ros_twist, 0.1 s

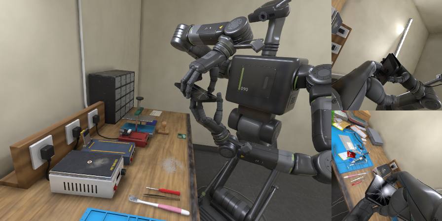R 478 -2 327, -3 -14 -99, 96 -27 1, 69, tips 13 5 124, 24 89 125, 6 90 126, -10 43 56, -22 41 51. L 425 5 315, -6 -23 97, -96 28 1, 66, tips 15 -6 125, 21 -88 125, 3 -88 125, -13 -88 122, -27 -87 110. Camera 905 340 431, -62 -72 -31, -78 62 9

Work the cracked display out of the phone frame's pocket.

right_twist: {linear: {x: 0.000, y: 0.000, z: 0.000}, angular: {x: 0.00, y: 0.00, z: 0.00}}
right_gripper: {position: 0.054}
right_thumb: {thumb_x: 0.015, thumb_y: -0.001, thumb_z: -0.002}
right_index: {index_x: 0.000, index_y: 0.000, index_z: 0.000}
right_middle: {middle_x: 0.000, middle_y: 0.000, middle_z: 0.000}
right_ring: {ring_x: 0.000, ring_y: 0.000, ring_z: 0.000}
right_little: {little_x: 0.000, little_y: 0.000, little_z: 0.000}
left_twist: {linear: {x: 0.010, y: 0.015, z: -0.001}, angular: {x: 0.00, y: 0.00, z: 0.00}}
left_gripper: {position: 0.066}
left_thumb: {thumb_x: 0.000, thumb_y: 0.000, thumb_z: 0.000}
left_index: {index_x: 0.000, index_y: 0.000, index_z: 0.000}
left_middle: {middle_x: 0.000, middle_y: 0.000, middle_z: 0.000}
left_ring: {ring_x: 0.000, ring_y: 0.000, ring_z: 0.000}
left_little: {little_x: 0.000, little_y: 0.000, little_z: 0.000}
